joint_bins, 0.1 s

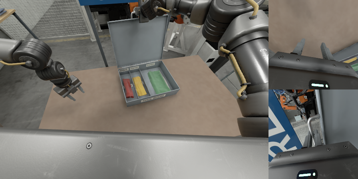R joints 105 3 -109 54 -28 -18 35, 856 1 1253, 88 28 -38, -36 -11 -93, 10. L joints 112 56 -124 135 -70 -2 43, 374 354 1002, 0 0 -100, 85 -53 0, 55. Torso joints 811. Base. Head 2 58. Camera 120 3 1492, 53 2 -85, 4 -100 0

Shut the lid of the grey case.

131 131 130 136 123 125 131 16 128 128 128 128 128 128 128 128 128 128 128 128 128 128
